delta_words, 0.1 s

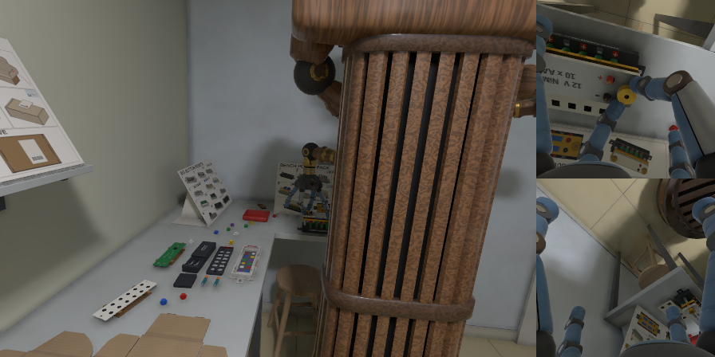R 751 266 1224, 0 100 0, -100 0 9, 195, tips 0 -110 179, 109 0 179, 0 109 179, -109 0 179. L 202 451 1313, 0 100 0, -62 0 -79, 22, tips 0 21 178, 116 0 177, -5 -20 179, -115 0 177. Base. Camera 553, 1 23 97, 100 -4 0

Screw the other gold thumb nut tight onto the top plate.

R right 0r500500500 L left 1 tipaway 0 open 3t500502499i500500499m502498499r499500499 B500500500
